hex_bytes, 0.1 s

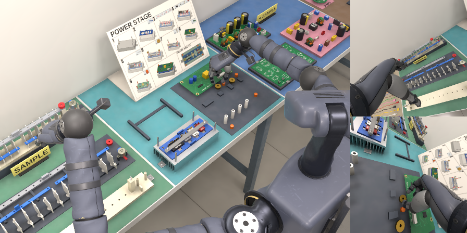R 187 1291 1326, 0 100 -1, -98 0 -22, 11, tips 15 28 124, 15 66 126, 7 43 74, -10 40 66, -22 39 60. L -287 980 741, 0 100 0, 77 0 -64, 96, tips 15 12 123, 21 -106 124, 4 -106 125, -13 -107 122, -28 -104 102. Base. Camera 1333, 1 75 66, 100 -1 0

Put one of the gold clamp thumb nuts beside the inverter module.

800800800800800800E10800800800800800800800800800800800800800800800800800800800800800000800800800800800800800800800800800800800800800800800800
